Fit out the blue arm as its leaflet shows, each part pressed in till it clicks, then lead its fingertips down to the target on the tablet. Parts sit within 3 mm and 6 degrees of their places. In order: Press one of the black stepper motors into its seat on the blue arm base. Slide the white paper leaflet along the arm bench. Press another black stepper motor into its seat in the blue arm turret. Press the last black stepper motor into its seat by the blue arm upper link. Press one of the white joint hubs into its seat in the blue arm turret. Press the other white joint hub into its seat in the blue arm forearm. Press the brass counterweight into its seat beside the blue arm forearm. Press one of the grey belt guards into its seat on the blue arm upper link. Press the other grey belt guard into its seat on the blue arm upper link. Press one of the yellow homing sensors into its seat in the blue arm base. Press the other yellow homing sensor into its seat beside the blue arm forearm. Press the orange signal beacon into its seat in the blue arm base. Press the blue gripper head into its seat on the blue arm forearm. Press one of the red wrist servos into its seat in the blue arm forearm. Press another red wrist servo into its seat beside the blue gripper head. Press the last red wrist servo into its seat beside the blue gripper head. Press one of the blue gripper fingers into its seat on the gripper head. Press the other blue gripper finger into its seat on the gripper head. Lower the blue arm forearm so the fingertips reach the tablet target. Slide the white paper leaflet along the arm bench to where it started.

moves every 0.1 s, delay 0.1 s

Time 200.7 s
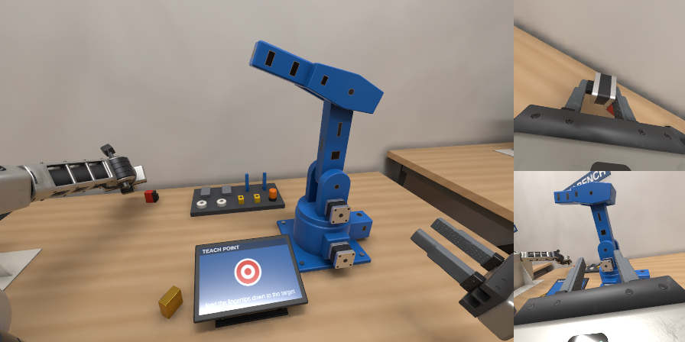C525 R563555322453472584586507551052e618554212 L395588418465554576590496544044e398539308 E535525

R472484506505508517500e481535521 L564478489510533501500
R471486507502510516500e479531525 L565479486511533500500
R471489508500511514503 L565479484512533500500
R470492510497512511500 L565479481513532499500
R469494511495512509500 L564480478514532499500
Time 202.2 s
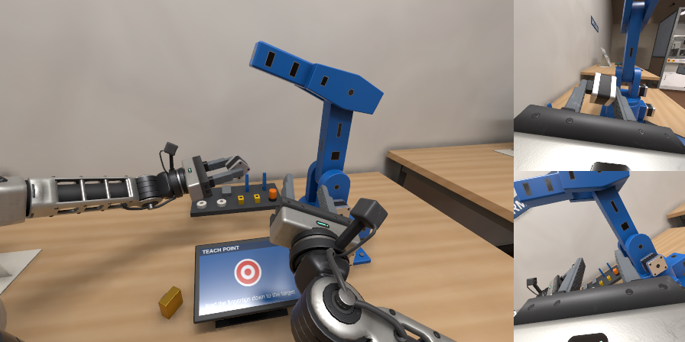C525 R520547340507485599594535499055e580571255 L491555379594483529532521408044e399539309 E535525

L543482459514528486500
L541482459512527485500
L539484462510525485500
L536486466508523487500
L528490475504516492500
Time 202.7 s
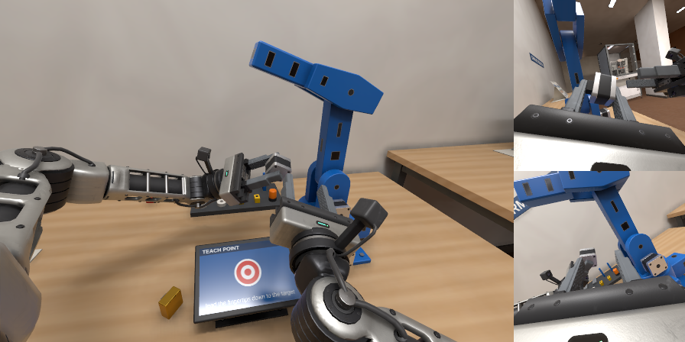C525 R520547340507485599594535499055e580571255 L514546358587458475493541409044e419538326 E535525

L520493484501508496500
L510496493500503499500
hold
L500499500
hold
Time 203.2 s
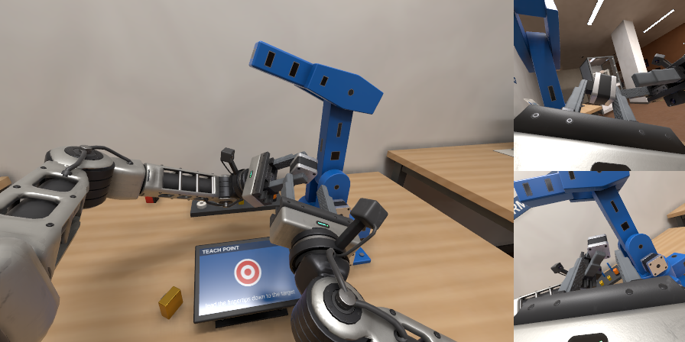C525 R520547340506485599594535499055e580571255 L523543351579453460482545413044e429539331 E535525

R500500501
R501499507
R502497514500500501500
R502495521
R502495526499500501500
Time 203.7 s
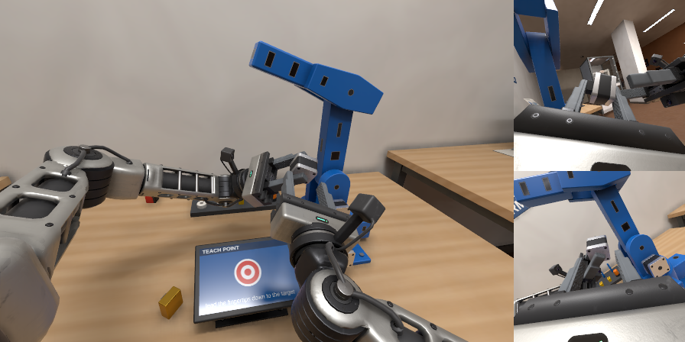C525 R521546343507485599594535499055e580571256 L523543351579453460482545413044e429539331 E535525

R502496524
R502497518
R500498509
hold
hold
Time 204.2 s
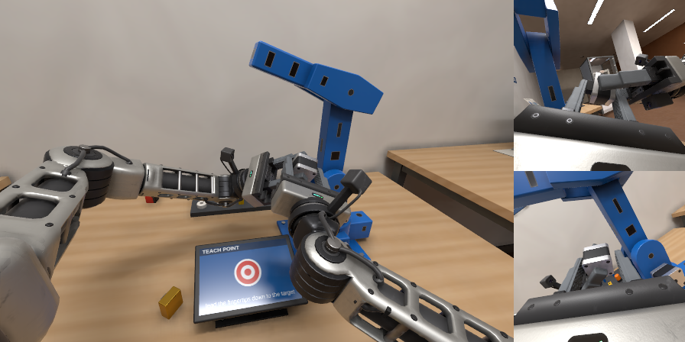C525 R521544353507486599593536499055e576567259 L523543351579453460482545413044e429539331 E535525

R501501500500500500475
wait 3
L500499500
hold
hold
L500499500500500499510
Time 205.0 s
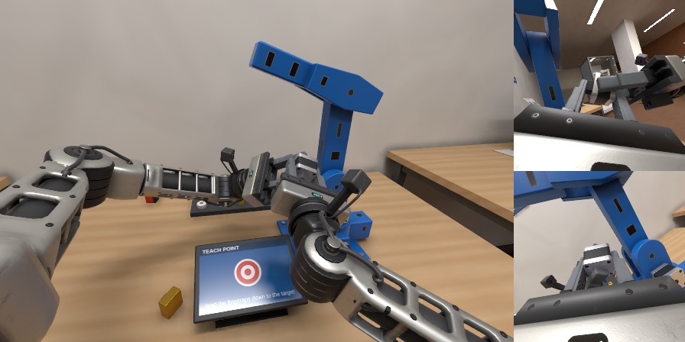C525 R521544353507486599593536499042e576567259 L523543351579454460482545413044e429539331 E535525

hold
hold
R499498499
L496503501
L491506505
L485509508e499500500
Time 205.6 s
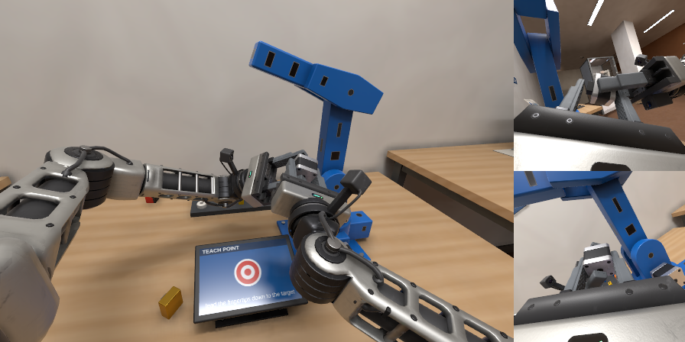C525 R522545353507486599593536499042e576567259 L522544351579453460483545413054e429540331 E535525

L482511509
L479509511499499500500
L475508514497497500500
L470501519492493498500
L466493525485487496500
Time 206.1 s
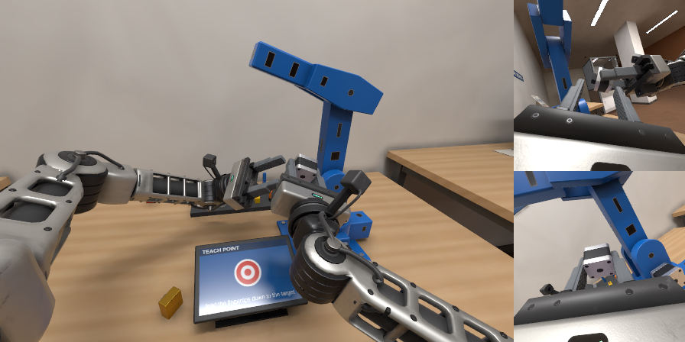C525 R521545353507486599593536499042e576567259 L511548357580451464486542411054e426541330 E535525

R502498500500498498500 L466487527481483494500
R505495500500495496500 L469486524481482492500
R510493500497492492500 L476488519484484493500
R513493501493490487500 L483493514489488495500
R517496503489489484500 L491497508494492497500
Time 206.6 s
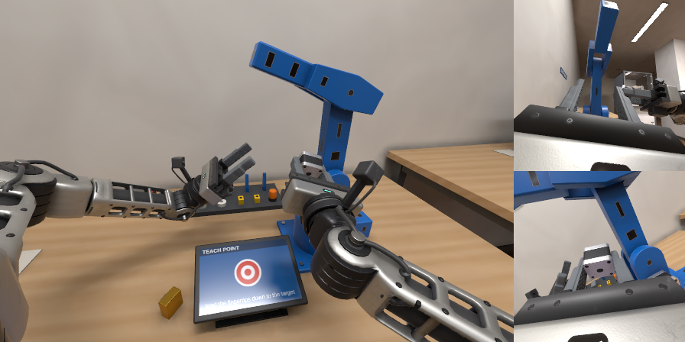C525 R524543353497489599596528506042e582564258 L495543369578437504516513402054e411542321 E535525

R521499506485489483500 L497499503
R524501507484491484500
R526504509483493486500 L500500500
R525506510484495489500
R523505510487498492500
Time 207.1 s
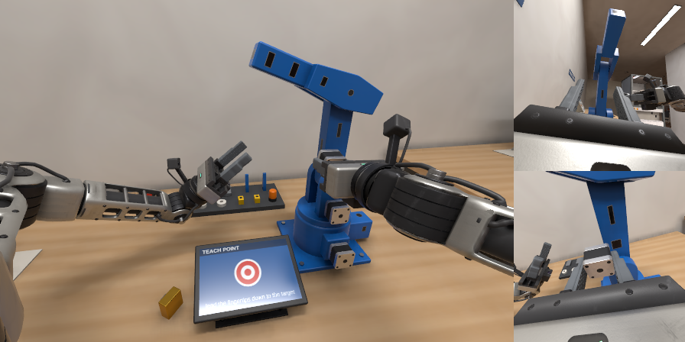C525 R536544357481520596598503518042e597539253 L493542371576436510521509403054e409542319 E535525

R518505509490500495500
R513505508493501498500
R508503506496501500500
hold
R501500500
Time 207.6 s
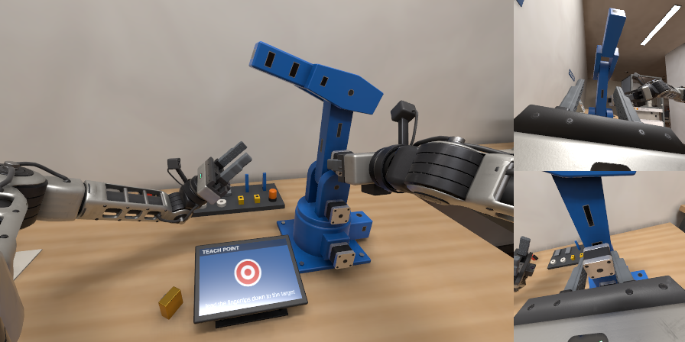C525 R544546361483534592598500519042e596526252 L494542371576436510521509403054e409542319 E535525

hold
hold
R499499501
R499499503
R498499505
R499500506
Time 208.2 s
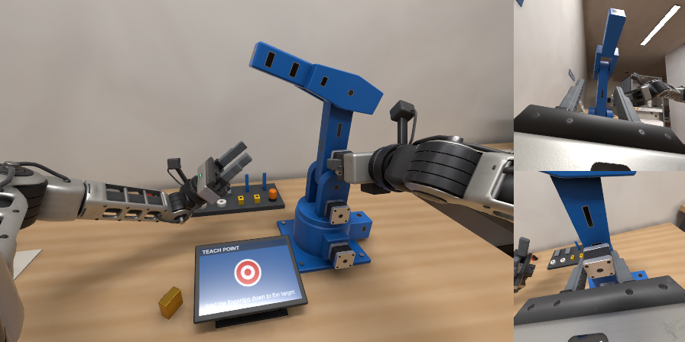C525 R543546362483534592598500519042e596526253 L494542371576436510521509403054e409542319 E535525

R499500506500501500500
R499499505
R499499505500500500500
R499499505
R499500505
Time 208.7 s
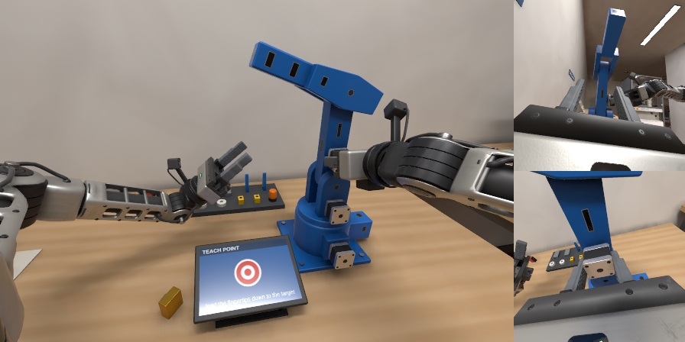C525 R543546365483534592598500518042e593525255 L494542371576436510521509403054e409542319 E535525

hold
R500499501
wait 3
R499500505
R498500508
R498500511
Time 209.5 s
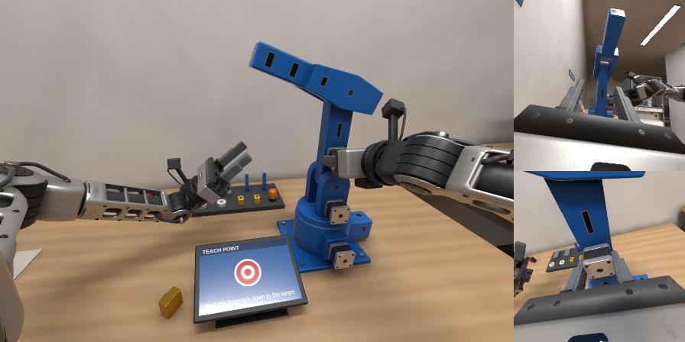C525 R542546366483534592598500518042e592525256 L494542371576436510521510403054e409542320 E535525

R498500513
R499500508
R500500503
R500500502
hold
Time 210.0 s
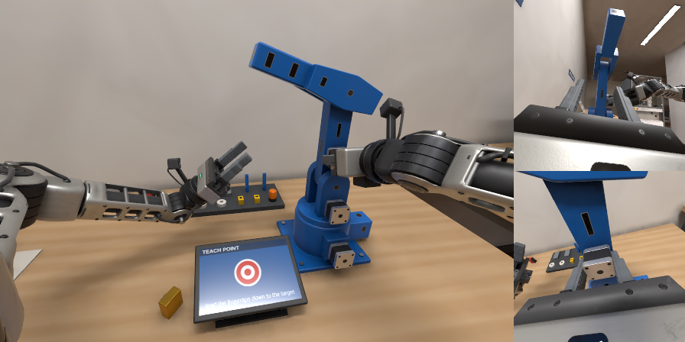C525 R542546367483534592598500518042e591525256 L494542371576436510521510403054e409542319 E535525

hold
R500500500
R500500498
R500500497
hold
hold
R500499499
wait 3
R500499500
hold
hold
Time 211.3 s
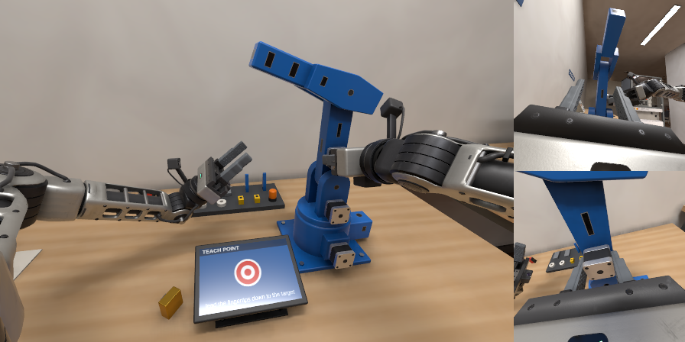C525 R542546367483534592598500518042e591525256 L494542371576436510521509403054e409542319 E535525

hold
R500500500500500500510
R500500500500500500507
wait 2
R500500498 L499501501499500499500
R502500490 L496504507495499498500
